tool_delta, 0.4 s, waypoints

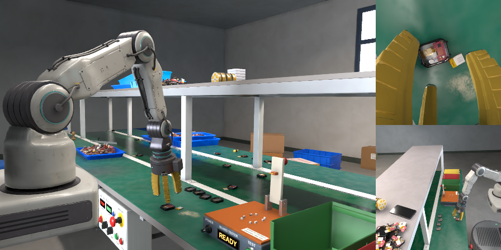R -66 330 1015, 11 98 17, 82 -19 55, 63. Camera 377, 0 8 100, 100 -1 0

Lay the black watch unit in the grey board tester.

R498494535522490500499
